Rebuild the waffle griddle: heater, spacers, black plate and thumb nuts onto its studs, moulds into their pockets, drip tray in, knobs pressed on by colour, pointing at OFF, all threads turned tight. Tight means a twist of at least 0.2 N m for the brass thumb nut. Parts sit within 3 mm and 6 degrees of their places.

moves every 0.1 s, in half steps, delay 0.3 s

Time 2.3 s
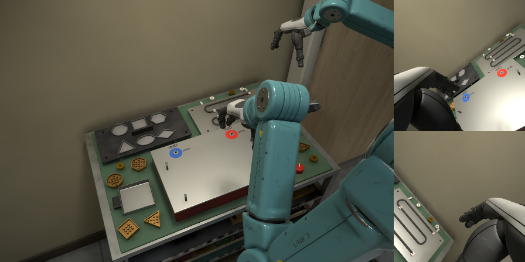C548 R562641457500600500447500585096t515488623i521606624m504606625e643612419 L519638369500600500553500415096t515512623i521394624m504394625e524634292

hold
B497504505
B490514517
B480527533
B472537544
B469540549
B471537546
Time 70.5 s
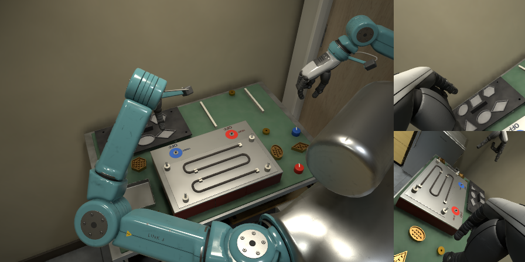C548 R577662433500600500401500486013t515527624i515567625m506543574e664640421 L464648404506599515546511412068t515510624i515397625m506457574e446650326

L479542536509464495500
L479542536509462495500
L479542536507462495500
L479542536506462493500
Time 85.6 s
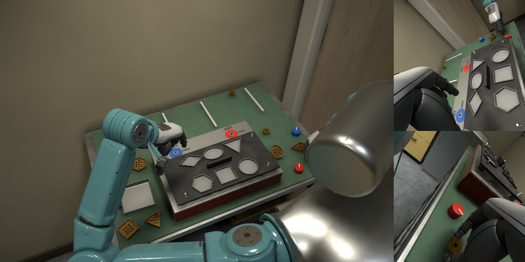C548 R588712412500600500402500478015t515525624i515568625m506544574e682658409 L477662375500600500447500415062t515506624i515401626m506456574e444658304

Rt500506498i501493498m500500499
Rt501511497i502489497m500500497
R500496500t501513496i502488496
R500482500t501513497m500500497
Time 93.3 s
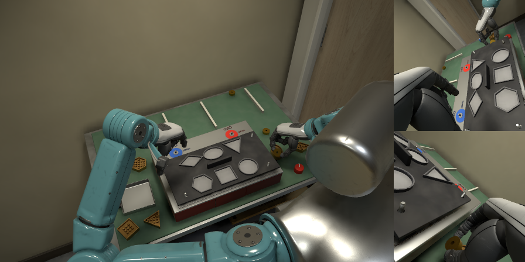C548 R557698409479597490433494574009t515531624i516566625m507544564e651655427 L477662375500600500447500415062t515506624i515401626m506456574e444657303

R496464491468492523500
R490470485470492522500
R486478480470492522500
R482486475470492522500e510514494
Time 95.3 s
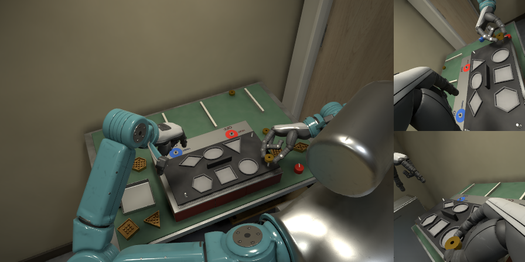C548 R546684392448542426420505559010t516531624i516566625m507545562e663669421 L477662375500600500447500415062t515506624i515401626m506456574e444657303

R500518500
R500516500
R500510500
R500504500
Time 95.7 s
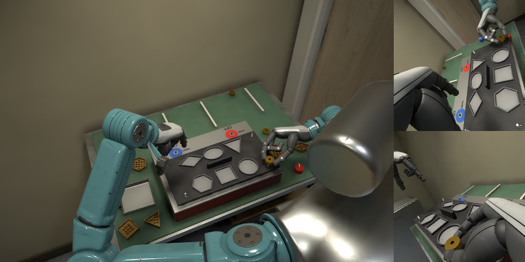C548 R546687392446542427420501560010t516531624i516566625m507545562e664670419 L477662375500600500447500415062t515506624i515401626m506456574e444657303

hold
hold
R500502500t502509498i501491498
Rt500503499i500497499
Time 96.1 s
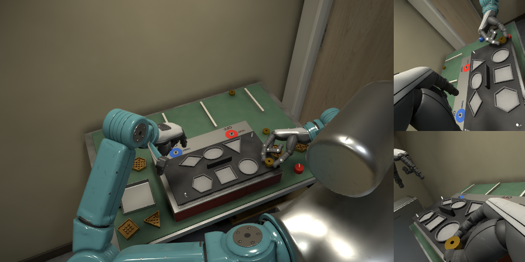C548 R546689392446542427420501559010t516531624i516566625m507545562e664671419 L477662375500600500447500415062t515506624i515401626m506456574e444657303

R500502500t500499500i500501500
R500498500i500501500
R500484500502500499500t500498500i500502500
R500468500503500497500t500498500i500502500
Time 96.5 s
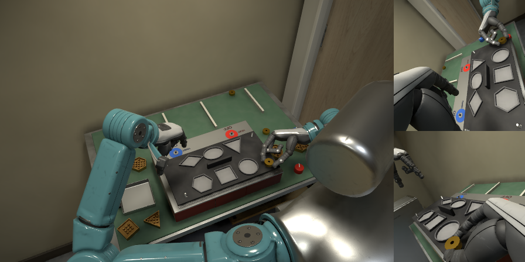C548 R546689392446542427420501559010t516530624i516567625m507545562e664671419 L477662375500600500447500415062t515506624i515401626m506456574e444657303

R499470498512500491500t500496500i500503500
R497480497521498483500t500495500i500502500m500499504e479466519
R497486499528500479500m500498507e474460521
R497488499530500478500m500498508e469458520
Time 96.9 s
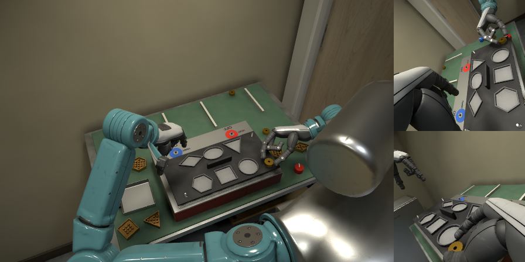C548 R546685392447544428420501560014t516528624i515569625m507545562e664670420 L477662375500600500447500415062t515506624i515401626m506456574e444657303

R499488496532500477500m500499507
R499488496532500477500m500501505
R497488497530500478500t500499500
R497488497530500478500
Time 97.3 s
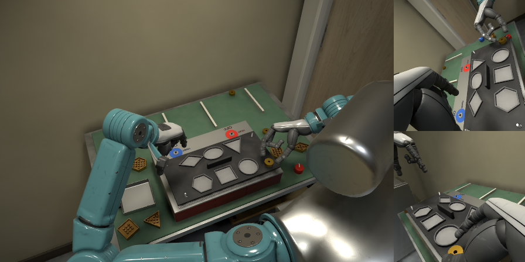C548 R546683392456565439420501559018t516524624i515571625m507543569e659662424 L477661375500600500447500415062t515506624i515401626m506456574e444657303

R496490495530500478500t499499500m500500501
R496490495530500478500
R496490495530498478500
R496488495530498478500
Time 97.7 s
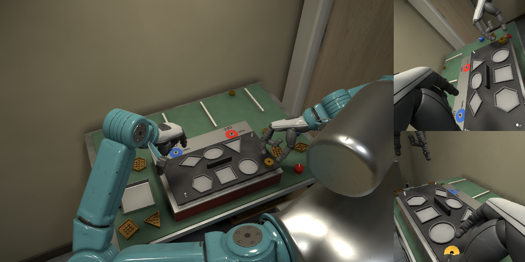C548 R546681392468584456420501560019t516523624i515571625m507544573e649653427 L477662375500600500447500415062t515506624i515401626m506456574e444657303

R496490495532500477500
R496490495530500478500
R498492494528500479500e444438487
R499494496526500479500e445448485
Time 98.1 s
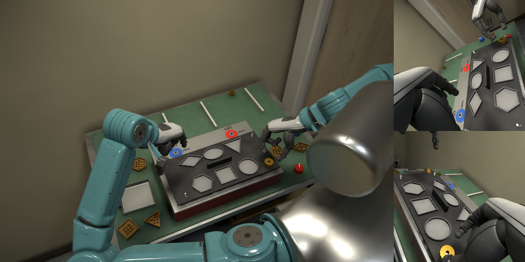C548 R546680391481594473419501559019t515523624i515571625m507543574e637642429 L477662375500600500447500415062t515506624i515401626m506456574e444657303

R497494497522500485500
R497496497514500491500
R499498498507500495500
hold
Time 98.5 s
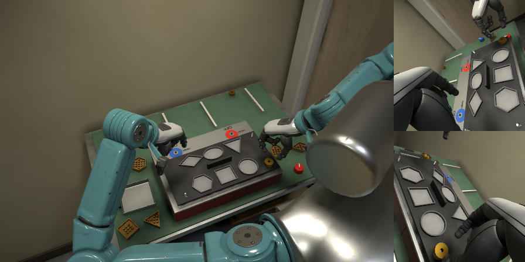C548 R546678391497600496420501560019t515523624i515571625m507543574e625630427 L477662375500600500447500415062t515506624i515401626m506456574e444657303

hold
B500500501
B500500509
B500500525
B500500542
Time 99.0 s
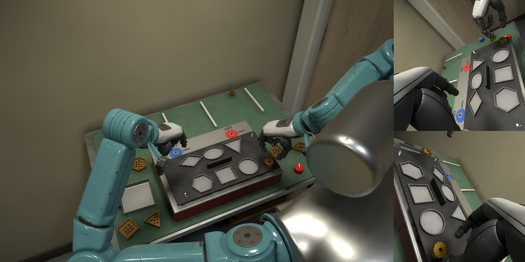C548 R546678391501600500420500560019t515523624i515571625m507543574e621628425 L477662375500600500447500415062t515506624i515401626m506456574e444657303

B500500555
B499500563
B499500566
B500500563
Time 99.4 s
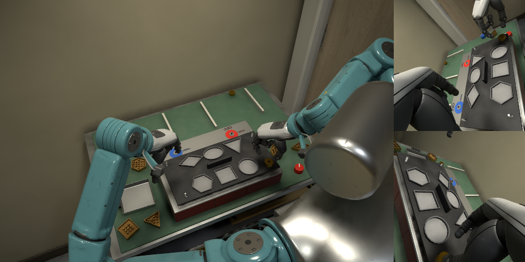C548 R540678388500600500416500554019t515523624i515571625m507543574e612628428 L473662367500600500453500412062t515506624i515401626m506456574e444657293

B500499555
B500499542
B500500526
hold
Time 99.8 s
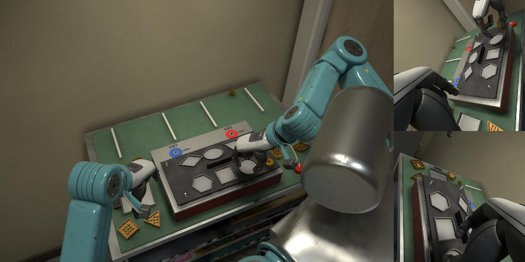C548 R525678378500600500407500537019t515523624i515571625m507543574e589628430 L463662344500600500471500404062t515506624i515401626m506456574e450657266

hold
R501500502
hold
hold
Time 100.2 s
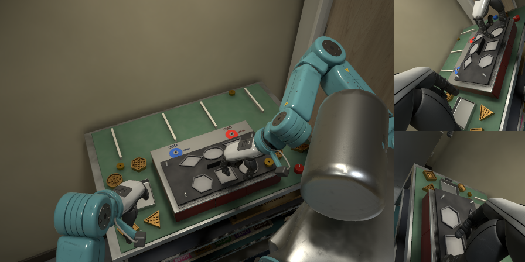C548 R519678372500600500404500528019t515523624i515571625m507543574e578628430 L460662333500600500479501402062t515506624i515401626m506456574e454657254

hold
hold
R506486510500506500500t500495500i499504500
R511474524500510500500t500494500i499506500
R519480540500512500500i500505500
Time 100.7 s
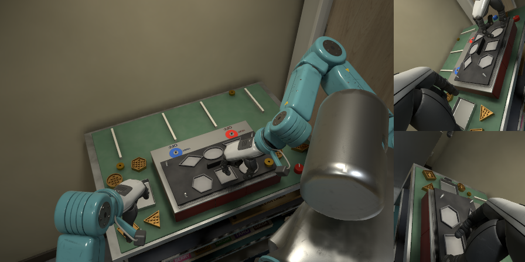C548 R519678373500600500404500529019t515523624i515571625m507543574e578628430 L460662334500600500479500402062t515506624i515401626m506456574e454657255

R524496553500510500500
R531508565500512500500
R537514574500514500500
R543520584500514500500
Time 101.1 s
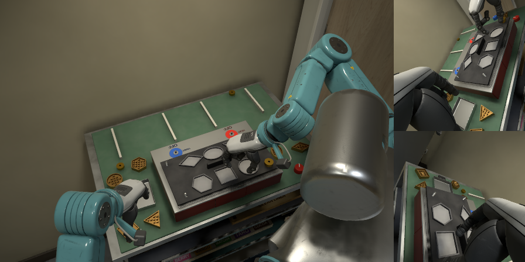C548 R521674377500600500406500534026t515518624i515576625m507543574e583626432 L460662334500600500479500402062t515506624i515401626m506456574e454657255

R546522592500516500500e601532523
R548524597502518499500e605532516
R546522598502518499500e601534506
R548524597500516500500e599536496
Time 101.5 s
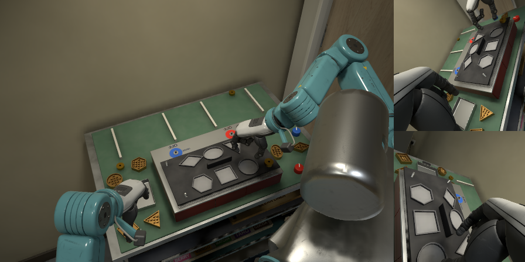C548 R529677393500600500410500543028t515517624i515576625m507543574e599632439 L460662334500600500479500402062t515506624i515401626m506456574e454657255

R548524597500516500500e596530489
R546524598500518500500e590528485
R546522598502518499500e578526481
R546530594502518499500
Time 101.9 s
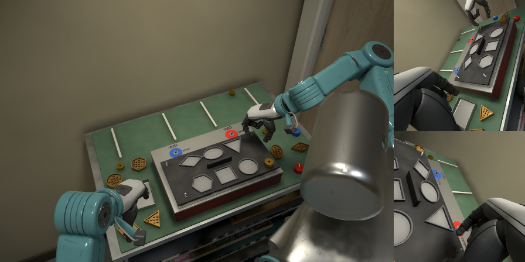C548 R539682413500600500416500554028t515517624i515576625m507543574e621639441 L460661334500600500479500402062t515506624i515401626m506456574e454657255

R542540589500520500500
R531562565500520500500
R520578542502518499500
R509570518502512499500
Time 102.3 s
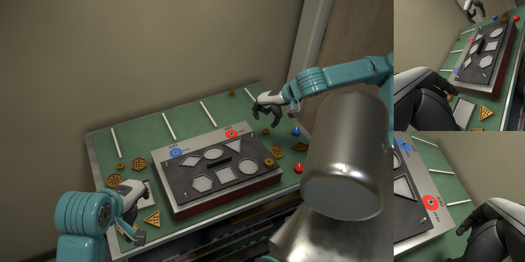C548 R549687434500600500423500564028t515517624i515576625m507543574e639646437 L460662334500600500479500402062t515506624i515401626m506456574e454657255

R502550506
R499526498500502500500
R499510498
hold
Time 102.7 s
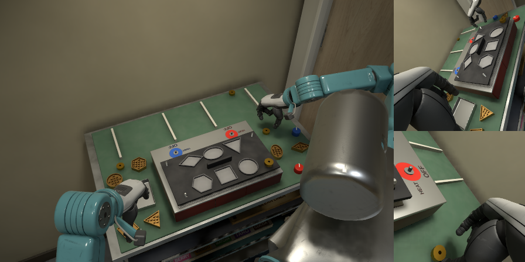C548 R554701444500600500432500573028t515517624i515576625m507543574e644651435 L460662334500600500479500402062t515506624i515401626m506456574e454657255

hold
R500514500t500503500i500498500
R500528500t500506500i500495500
R500532500
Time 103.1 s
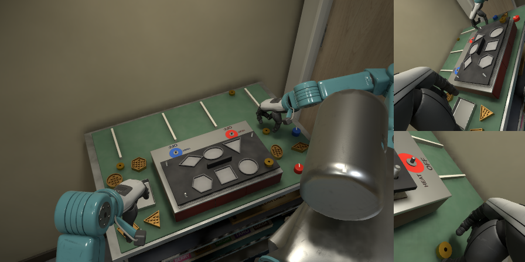C548 R554705444500600500432500574028t515517624i515576625m507543574e643652435 L460662334500600500479500402062t515506624i515401626m506456574e454657255

R499526498t500504500i500495500
R499516498t500504500i500495500
R500508500
Rt500504500i500495500
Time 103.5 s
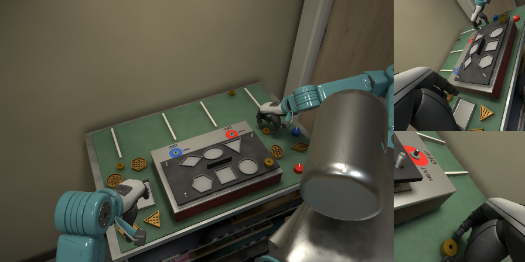C548 R554709444500600500432500574023t515521624i515573625m507543574e643654435 L460662334500600500479500402062t515506624i515401626m506456574e454657255

Rt500504500i500495500
Rt500504500i500495500
Rt500504500i500495500
Rt500502499i500497499
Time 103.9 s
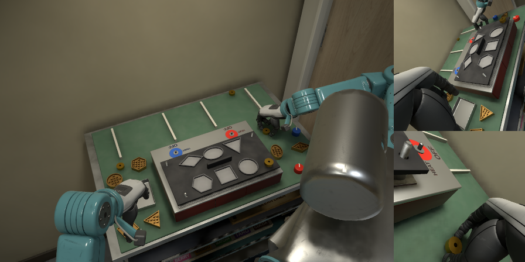C548 R554712444500600500432500573015t515525624i515568625m507543574e643655435 L460662334500600500479500402062t515506624i515401626m506456574e454657255

Rt501507498i501493498m500500499
Rt501512497i502489496m500500497
Rt501513496i502488496
R500496500t501513497m500500497
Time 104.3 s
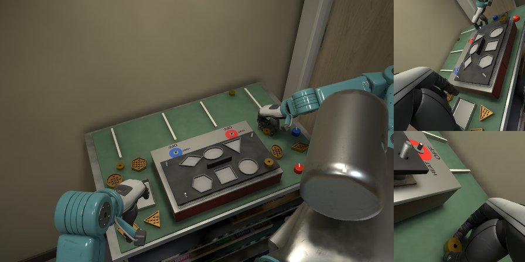C548 R554712444500600500432500574012t515527624i515564626m507543574e643655435 L460662334500600500479500402062t515506624i515401626m506456574e454657255

R500480500m500500497
R500460500i501488497m500500497
R500432500m500500497
R500412500e504468499
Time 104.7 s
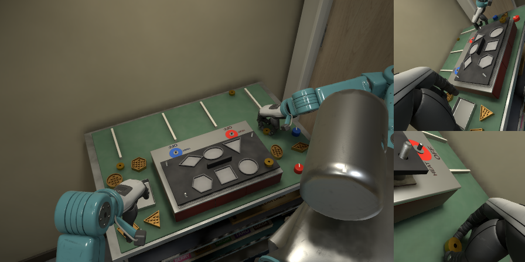C548 R554711444500600500432500574010t515528624i516563625m507544570e643654435 L460662334500600500479500402062t515506624i515401626m506456574e454657255

R493402494m500500497
R485404482
R465426460
R447452441498500501500m500501497
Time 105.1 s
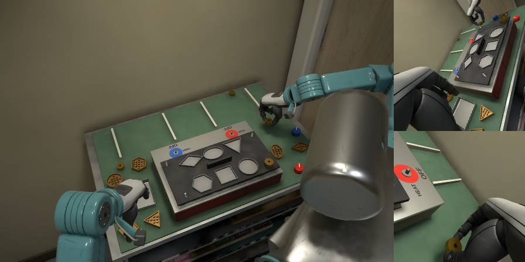C548 R554696444500600500432500574010t515529624i515564625m507544567e644650435 L460661334500600500479500402062t515506624i515401626m506456574e454657255

R434474427e409468524
R430486422e396464518
R429490420
R429492420
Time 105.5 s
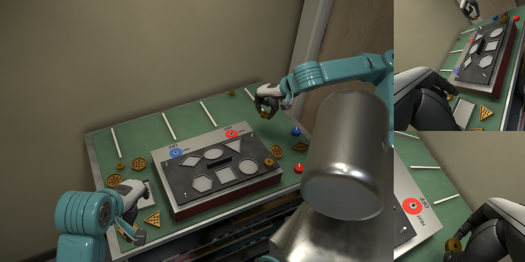C548 R545682434500600499432500574010t515529624i515564625m507544564e634644438 L460662334500600500479500402062t515506624i515401626m506456574e454657255

R429492420
R430490422
R430490422e389470472
R429492420
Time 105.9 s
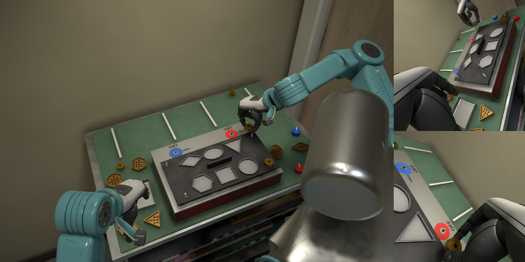C548 R530680417500600500432500574011t515529624i515564625m507545563e611637441 L460662334500600500479500402062t515506624i515401626m506456574e454657255

R429492420
R429490420
R429490420
R429492420501498502500e414488439
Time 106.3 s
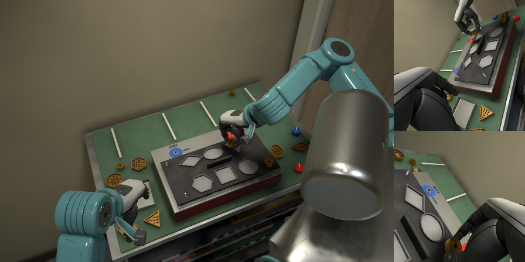C548 R515678400500600500432500574011t515529624i515564625m507545563e587632436 L460662334500600500479500402062t515506624i515401626m506456574e454657255

R431492421e420488432
R433492425e430488430
R440494433e445484435
R450496442e459476438
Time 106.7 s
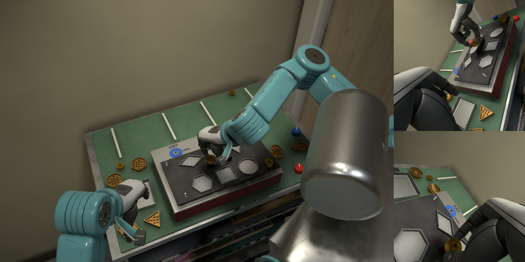C548 R500676384500600500432500573011t515529624i515564625m507545563e567629424 L460662334500600500479500402062t515506624i515401626m506456574e454657255

R458510452e467486446
R463518460
R477530474
R489532489
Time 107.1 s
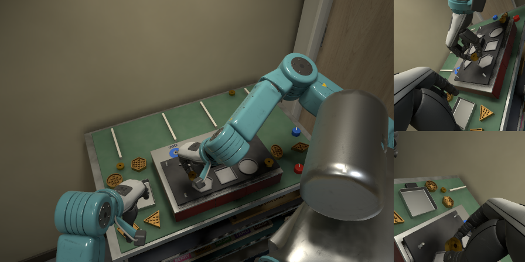C548 R488675370500600500432500573011t515529624i515564625m507545563e554626409 L460661334500600500479500402062t515506624i515401626m506456574e454657255

R497522499
R500508500
hold
hold
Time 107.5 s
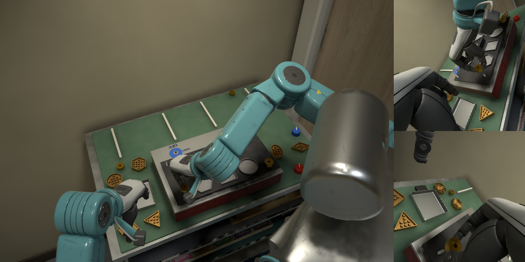C548 R484682365500600500432500573011t515529624i515564625m507545563e549628403 L460662334500600500479500402062t515506624i515401626m506456574e454657255

R500508500
R498516501499500498500
R498520501
R500518500
R500516500
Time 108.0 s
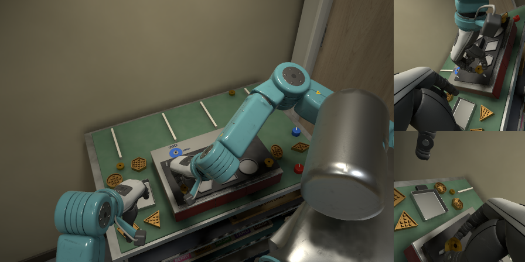C548 R484682365499600500432500573011t515529624i515564625m507545563e549628403 L460662334500600500479500402062t515506624i515401626m506456574e454657255

R500514500
R500510500
hold
hold
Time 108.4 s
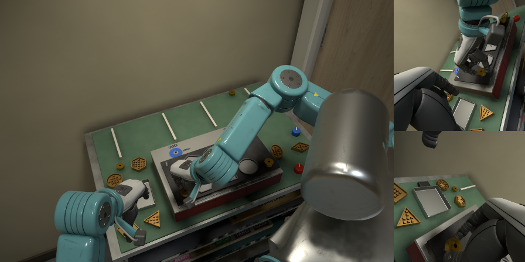C548 R484686365500600500432500573011t515529624i515564625m507545563e548631403 L460662334500600500479500402062t515506624i515401626m506456574e454657255

hold
R500502500t500506498i501493498 L498490505500492500500t500495500i500505500
Rt500499500i500499500 L495482510500486500500t500489500i500510500
R500502500i500501500 L488488526500480500500t500489500i500510500
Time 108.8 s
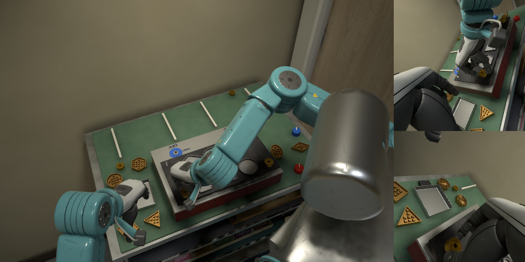C548 R484688365500600500432500573011t515529624i515564625m507545563e548631403 L460662334500600500479500402062t515506624i515401626m506456574e454657255

R500498500t500499500i500502500 L482502541500476500500t500489500i500509500
R500482500t500498500i500502500 L477516552500476500500t500489500i500510500
R503464501500498500500t500497500i500503500 L475526557500478500500t500489500i500509500
R511452511500488500500t500495500i500505500m500499504e521468516 L470536567500474500500t500491500i500509500
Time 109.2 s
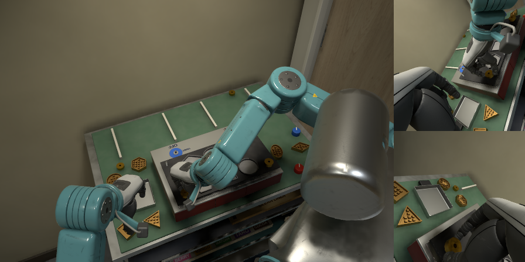C548 R484688365500600500432500573013t515527624i515565626m507545563e548632403 L459659336500600500488500401049t515497625i515410626m506456574e452656258

R520450524500478500500t500497500m500498507e535470536 L464544580501468502500t500493499i500507499m500500499
R532458539500476500500m499499509 L460548590501466502500t500502500i500502500m500500501
R540468549500478500500 L458550593501464502500t500502500i500502500
R550472558500476500500m500500502 L458552593501462502500t500501500i500499500m500500501
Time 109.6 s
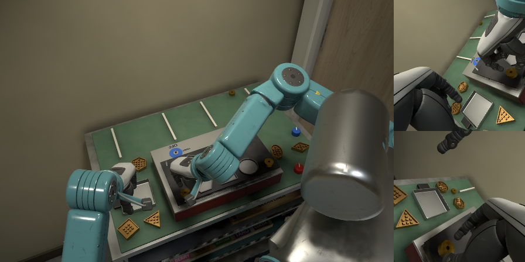C548 R485682366500600500429500571017t515524624i515568626m507544563e550628404 L453664348501600500506500400032t515485625i515420626m506456574e450659268

R557472566500472500500m500500502 L458552593501462502500t500498500
R562472573499470498500m500500502e595502575 L458550593501464502500
R565472576499468498500e606508569 L458552593501464502500
R566470578500468500500e612514562 L458552593503462501500
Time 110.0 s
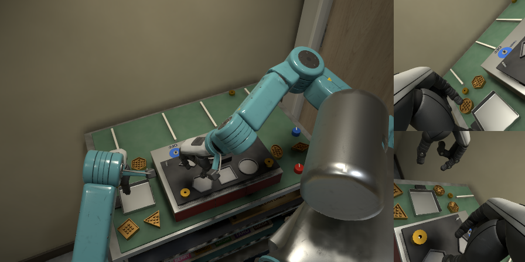C548 R493674376500600500418500557020t515523624i515571626m506543572e562625417 L445675368501600500531499405030t515485625i515424626m506456575e448664283

R566472578500468500500m500501501 L458552593503462501500
R566472578500468500500 L460550586501466502500
R565472576501468497500 L465548577501470502500
R563472575501468497500 L472552562501470502500
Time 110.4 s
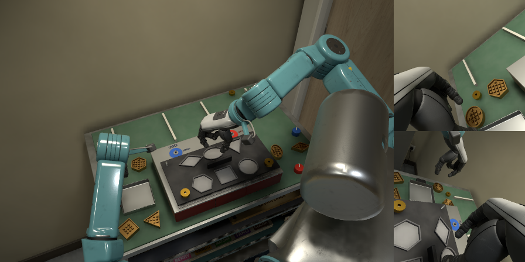C548 R506668391500600500407500537020t515523624i515571626m506543573e583627433 L436686387501600500555499417028t515483624i515423625m506456575e451667301

R561472571500470500500 L479556546501472502500
R554478563500474500500 L486552525501480502500
R544484554502478499500e556510500 L495544508502490499500
R536494544501480497500 L498526501502496499500
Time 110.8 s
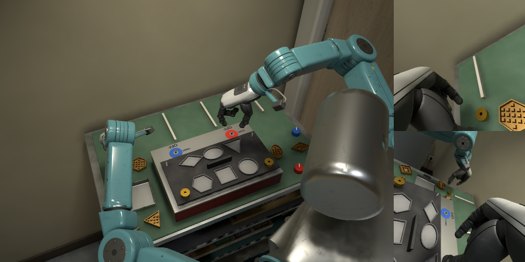C548 R520662407500600500401500514020t515523624i515571626m506544574e605633440 L429696403501600499573499432028t515483624i515423625m506456575e457668317

R531504537499478498500
R523516526500480500500
R511520513502486499500
R503514503502492499500
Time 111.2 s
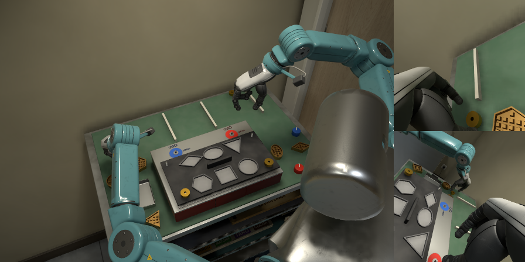C548 R530658419500600500400500497020t515523624i515571626m506544574e619637440 L427705406501600500579500439028t515483624i515423625m506456575e459671321

hold
hold
hold
L499516498t500495500i500505500
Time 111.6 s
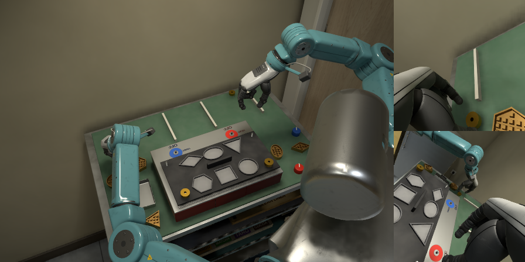C548 R533662423500600500401500486020t515523624i515571626m506544574e622640441 L427705407500600500579500439028t515483624i515423625m506456575e459671321

L497530499498498501500
L497534499i500505500e500508496
L500524500t500496500i500505500
L499514498t500496500i500505500
